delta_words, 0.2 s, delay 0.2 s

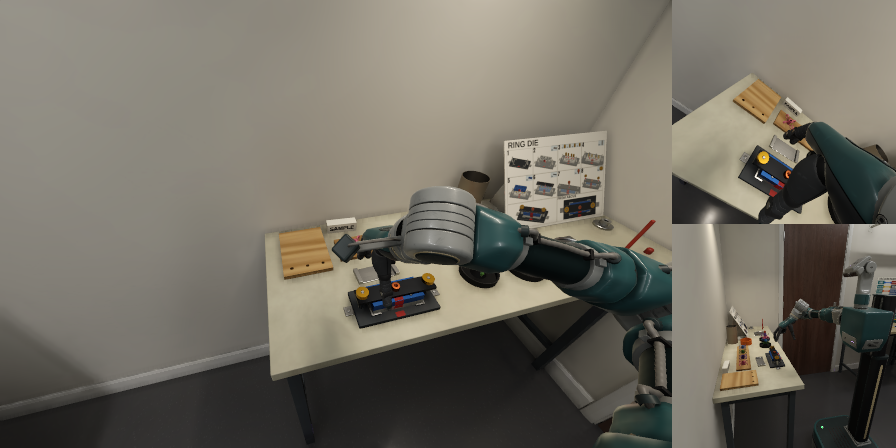R 72 368 313, 0 100 0, -25 0 97, 96, tips 15 -12 123, 24 106 124, 6 106 125, -10 40 66, -21 39 60. Base. Head -11 38. Camera 553, 0 62 79, 100 0 0

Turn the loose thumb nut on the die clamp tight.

done
